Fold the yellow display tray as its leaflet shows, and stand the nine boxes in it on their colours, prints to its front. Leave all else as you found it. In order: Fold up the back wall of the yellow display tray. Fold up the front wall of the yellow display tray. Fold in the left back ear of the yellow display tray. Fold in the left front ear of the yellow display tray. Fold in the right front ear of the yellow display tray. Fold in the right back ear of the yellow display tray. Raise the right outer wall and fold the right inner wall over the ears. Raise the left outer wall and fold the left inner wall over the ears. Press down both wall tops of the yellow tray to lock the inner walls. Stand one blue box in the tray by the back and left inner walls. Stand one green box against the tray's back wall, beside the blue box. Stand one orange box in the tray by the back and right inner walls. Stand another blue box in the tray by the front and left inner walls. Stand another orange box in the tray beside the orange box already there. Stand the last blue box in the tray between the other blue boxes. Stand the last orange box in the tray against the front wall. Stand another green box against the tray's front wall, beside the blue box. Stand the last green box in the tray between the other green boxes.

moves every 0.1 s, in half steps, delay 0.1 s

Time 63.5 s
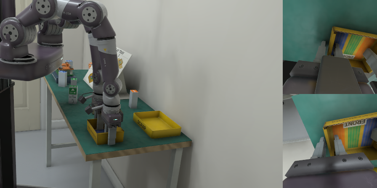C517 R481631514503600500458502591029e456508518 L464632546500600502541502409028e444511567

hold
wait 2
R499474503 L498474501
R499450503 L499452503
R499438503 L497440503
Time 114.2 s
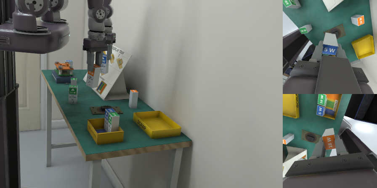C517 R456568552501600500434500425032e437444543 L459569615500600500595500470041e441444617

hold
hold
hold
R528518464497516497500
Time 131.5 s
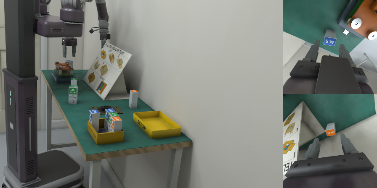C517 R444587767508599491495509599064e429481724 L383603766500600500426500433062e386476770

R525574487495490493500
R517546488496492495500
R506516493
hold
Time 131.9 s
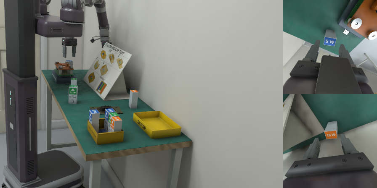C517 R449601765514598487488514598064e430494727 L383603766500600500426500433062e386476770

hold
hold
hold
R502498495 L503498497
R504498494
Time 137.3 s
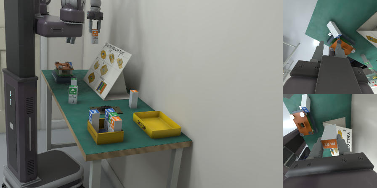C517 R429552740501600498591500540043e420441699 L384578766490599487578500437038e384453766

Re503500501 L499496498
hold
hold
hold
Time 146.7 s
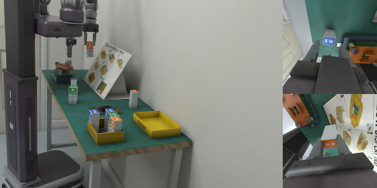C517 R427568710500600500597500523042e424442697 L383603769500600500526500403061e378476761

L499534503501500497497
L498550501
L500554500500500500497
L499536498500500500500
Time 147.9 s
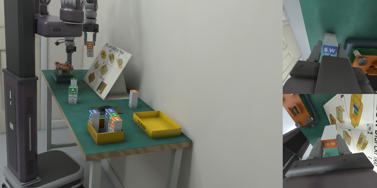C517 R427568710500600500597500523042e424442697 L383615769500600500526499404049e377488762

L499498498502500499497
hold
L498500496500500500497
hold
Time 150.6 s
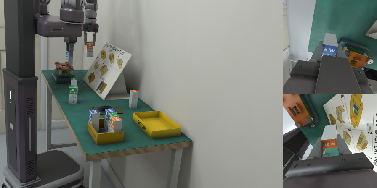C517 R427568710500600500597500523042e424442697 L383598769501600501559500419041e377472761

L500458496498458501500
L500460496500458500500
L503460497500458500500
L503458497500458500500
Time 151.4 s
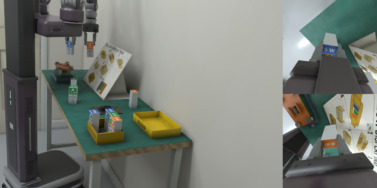C517 R427568710500600500597500523042e424443697 L384581769500600500594500467041e378454761

L500460496500458500500
L502460495499458498500e483466475
L503460497499458498500
L501458497498458501500e472472460
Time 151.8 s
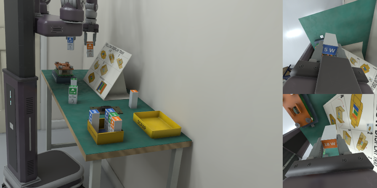C517 R427568710500600500597500523042e424443697 L385572768501600501600499499041e378445760

Re502498504 L501460497498456501500e460478443
L502458495494458502500e458480444
L503456497492460501500
L504458498489458500500
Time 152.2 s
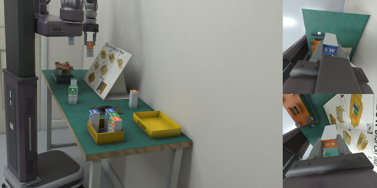C517 R427568710500600500597500523042e424442697 L385562768500600505594499533041e375437754

L507458497492456497500
L503474497497474499500
L498492494500490500500
Re500500500 Le476514471
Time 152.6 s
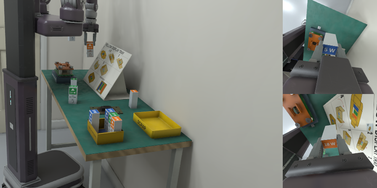C517 R427568710500600500597500523042e424442698 L385556768500600500584500554041e371432750

Re500500500 Le477516473
Re500500500 Le477516473
Re500500500 L499498498e476516471
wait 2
B499498498
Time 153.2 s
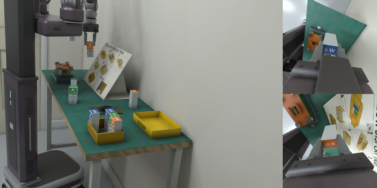C517 R427568710500600500597500523042e424442698 L386556768500600500584500555041e371432750

B498492492
B495483483
B493473475
B490465467
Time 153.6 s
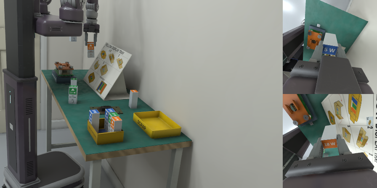C517 R430568704500600500598500520042e426442693 L391556764500600500585500552041e375432746

B487458459
B485451452
B483445446
B481441442
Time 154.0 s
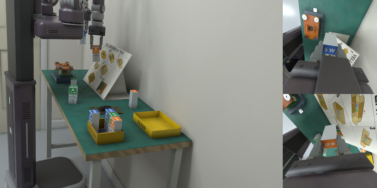C517 R442568676500600500600500507042e436442669 L411556740500600500591500540041e391432728

B480438439
B479436437
B479435436
B479435436
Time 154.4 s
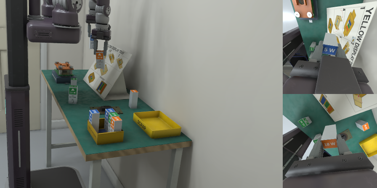C517 R453568635500600500599500488042e445442631 L434556705500600500597500523041e411432697

B479437438
B480439440
B482443444
B484449450
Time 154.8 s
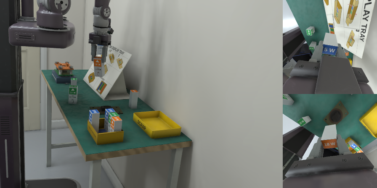C517 R455568594500600500595500470042e446442590 L450556665500600500600500504041e426432661

B486456456
B489463463
B492470471
B494479480
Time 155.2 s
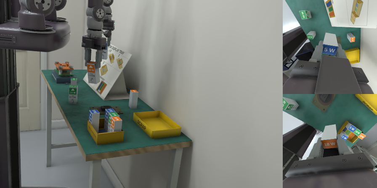C517 R453568568500600500591500459042e443442561 L455556639500600500600500492041e433432634

B496488488
hold
hold
hold
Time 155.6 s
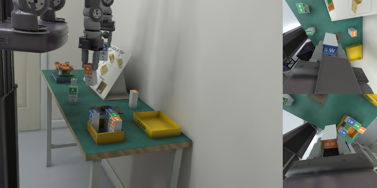C517 R451568559500600500589500455042e441442552 L457556630500600500599500488041e434432626

hold
hold
hold
hold
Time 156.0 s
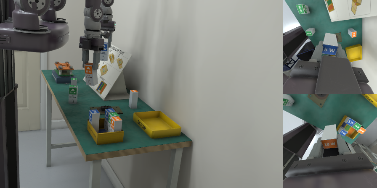C517 R451568560500600500589500455042e441442552 L457556631500600500599500488041e434432626

hold
hold
R530520469500520500500
R559542435500540500500e557544451 Le500498500
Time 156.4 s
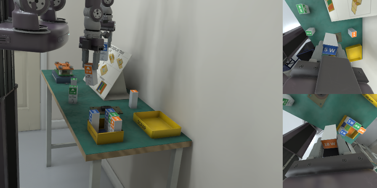C517 R452569559500600500589500453042e441442552 L457556631500600500599500488041e434432626

R550552409500548500500e561550434
R525550393500548500500e539548420 Le497502499
R514550391500546500500e517550410 Le501500497
R512552397500546500500e510556408 Le504498498
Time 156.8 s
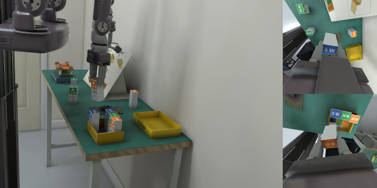C517 R462580539499600500567500426042e453452539 L457556631500600500599500488041e433432626

R515564409501546506500e533568416
R519572422502542514500e553576422
R518558446503526518500e554562438
R505538467503510518500e549542461 Le507496501
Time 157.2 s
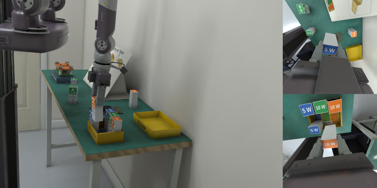C517 R465594520492600502541506409042e460467521 L457556631500600500599500488041e433432626

R498518486
R496504495499500503500
hold
hold
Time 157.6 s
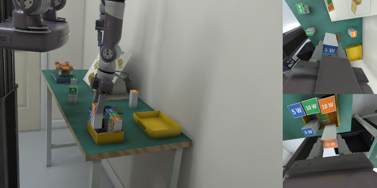C517 R466598517485599504538509408042e466472516 L457556631500600500599500488041e434432626

hold
hold
R501498502
R501498502 L500498500
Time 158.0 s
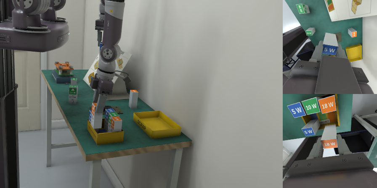C517 R466598517485599503538509408042e466472516 L457556631500600500599500488041e434432626

hold
hold
R526500509
R548506516499498498500
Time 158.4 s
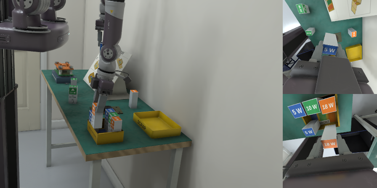C517 R467598517485599504538509408042e467472516 L457556631500600500599500488041e434432626

R544524516
R528544510500498500500
R515560504
R509562500
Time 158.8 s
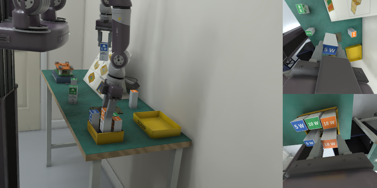C517 R476605520485599503540509409042e470479519 L457556631500600500599500488041e435432626

R506540499501500497500
R509514500
R510500502
R510498502
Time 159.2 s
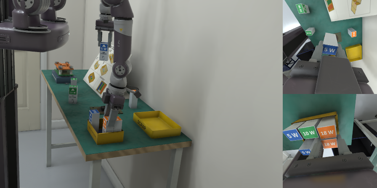C517 R478613520485599503540509409042e473488519 L457556631500600500599500488041e434432626

R505502502
R501506502
hold
hold
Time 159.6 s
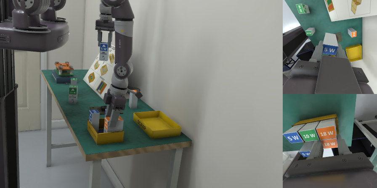C517 R479614521485599503540509409042e473489519 L457556631500600500599500488041e434432626

R497498499
hold
hold
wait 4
R498498501500500500514 L505514452500516500500e518514471
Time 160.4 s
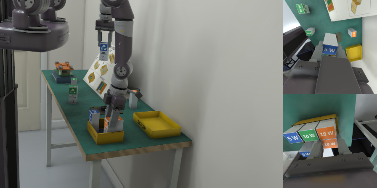C517 R479614521485599503540509409042e473489519 L457556631500600500599500488041e434432626

L514532402500532500500
L517536384500538500500
R498492496 L516536382500540500500
R497464499 L514536383497540499500
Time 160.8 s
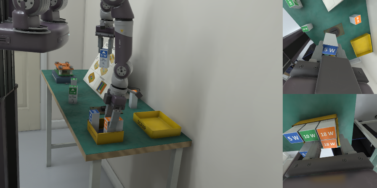C517 R479614521485599503540509409056e473489520 L460562612500600501594501467041e441436615

R491436495499500498500 L513536383497538499500
R472442471499500492500 L513536383497538499500
R450464441498500486500 L513536383497540499500
R438480422497500482500 L514536383497540499500
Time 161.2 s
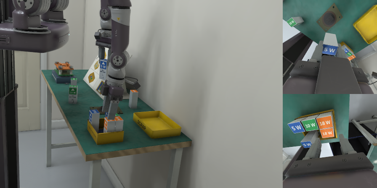C517 R477604518488599503540507409056e470479517 L463570590500600501583501444041e447444596

R434488418497500482500 L514536383497538499500
R431492421497500488500 L515536384498538501500
R428492424 L515536384498540501500
R427492423 L516536386497540499500
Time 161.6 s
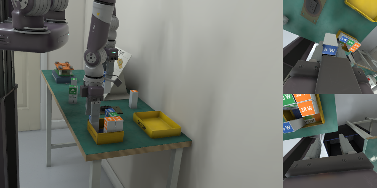C517 R461601498501600501541500409056e461474501 L467579562500600501560501420041e447455579

R430492424 L516534391497538499500
R443494440 L510530417497524499500
R460494458 L506524449497510499500
R479496481 L504512479497504499500
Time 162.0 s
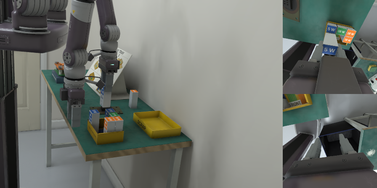C517 R448600483501600500541500409056e450473483 L470587541500600501542501409041e446467567

R492498497 L500502496
R497498503500500500500
hold
hold
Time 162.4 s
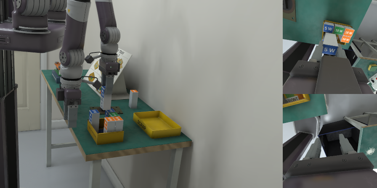C517 R447599481501600500541500409056e447472481 L471588540500600500541500409041e446470565

hold
R498498501
L498498505
L496496506
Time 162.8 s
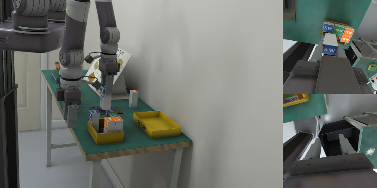C517 R447599481500600500541500409056e447472480 L470588539500600500541500409041e446470565

hold
hold
hold
L489502505499502498500
L481508506
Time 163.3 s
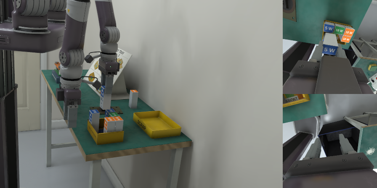C517 R447599481500600500541500409056e447472480 L470587540500600500541500409041e446469565

L485518505
L493528503
L498546501
L498562501
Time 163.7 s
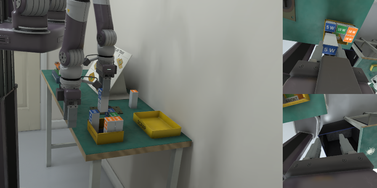C517 R447599481501600500541500409056e447472481 L468592540501600500540500408041e446472564

L499568503
L497566503499500498500
L496560506
L495552509
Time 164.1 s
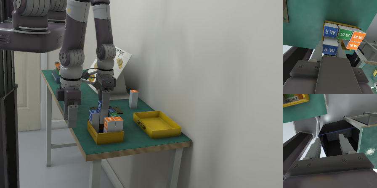C517 R447599481500600500541500409056e447472481 L468606540501600500540500408041e449484561

L496534506
L497518503
hold
hold
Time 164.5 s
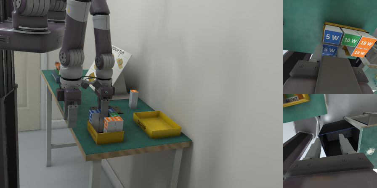C517 R447599481500600500541500409056e447472481 L467615541501600500540500408041e450492560

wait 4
R499498503
hold
hold
hold
R465498474 L498498501500500500515
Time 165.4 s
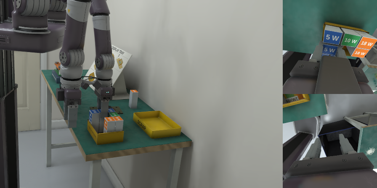C517 R447599481500600500541500409056e447472481 L467615541501600500540500408041e450492560

R434498448
R435498452
R455498467 L496492502
R478498484 L499468503
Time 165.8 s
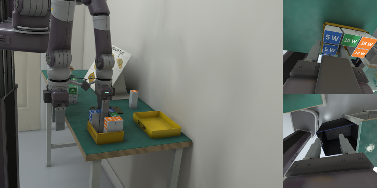C517 R438599474501600500541500409056e437472472 L467615541501600500540500408056e450492560

L503444512
L518446547500502500500
L532464584500502500503
L541482609501502502500
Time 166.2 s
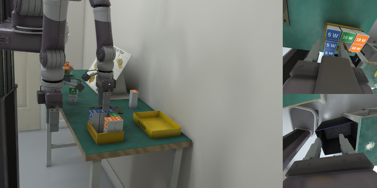C517 R434599471500600500541500409056e434472470 L469606545501600500539499408056e451483564

L547494617503504501500
L545500620502504499500
L545498620502504499500
L545498620
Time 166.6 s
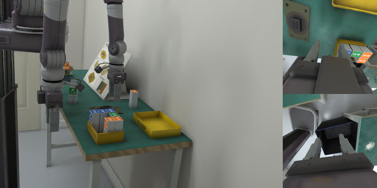C517 R434599471500600500541500409056e434472470 L479604569501600500537499407059e461479580

L546498622500502500503
L546498622500504500500
L546498622
L546498622503504501500
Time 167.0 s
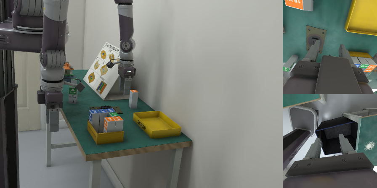C517 R434599471500600500541500409056e434472470 L489603594500600499535499406062e469479600

L545498618
L537498600502502499500
L526498574
L513500540
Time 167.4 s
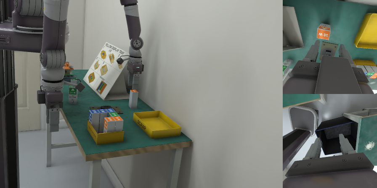C517 R434599471500600500541500409056e434472470 L499603617500600499533499405062e472481618

L502500514
L499498503
hold
hold
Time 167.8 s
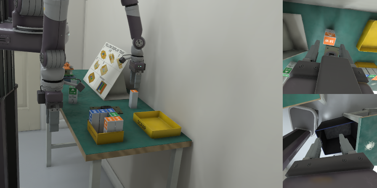C517 R434599471500600500541500409056e434472470 L501603622500600499533500405062e472481622

hold
L500518504500502500497
L501538506502504499500
L500552504502502499497
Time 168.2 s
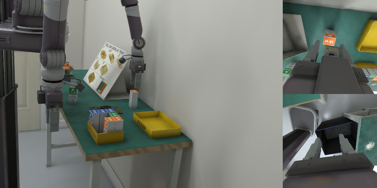C517 R434599471500600500541500409056e434472470 L501604623500600500532500405059e473483622

L499554503
L498538501500500500497
L498516501
L498502501499500498500
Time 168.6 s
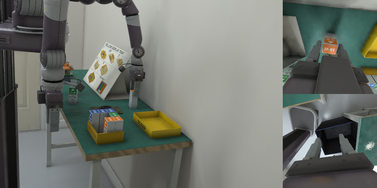C517 R434599471500600500541500409056e434472470 L501615623499600501531501405053e475493622

hold
hold
L499498503500500500497
hold
